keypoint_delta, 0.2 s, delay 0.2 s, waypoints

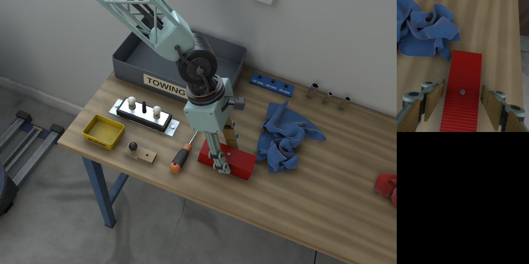R 181 776 472, 39 91 -15, -35 0 -94, 74. Camera 825, 10 81 57, 99 -12 0

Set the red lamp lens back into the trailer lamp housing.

R499514501495498479509498517
